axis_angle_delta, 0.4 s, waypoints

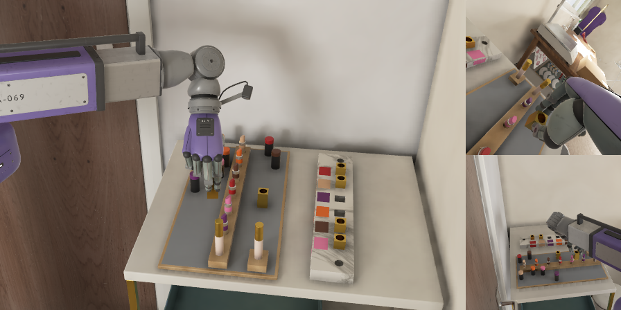R 487 328 937, 0 0 -100, 40 -92 0, 17, tips 15 30 122, 23 62 123, 6 62 123, -8 29 69, -16 30 60. Base. Camera 874 -530 1619, -31 77 -55, 93 37 0

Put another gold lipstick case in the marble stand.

position: 7.9 5.3 4.6; rotation: 0.00 -0.01 1.00 26.7; gripper: 0.2; thumb: 0.1 1.6 -0.5; index: -0.1 -0.7 -0.2; middle: 0.0 -0.8 -0.3; ring: 0.0 -0.1 -0.4; little: 0.0 0.1 -0.2
base: 0.0 0.0 0.0
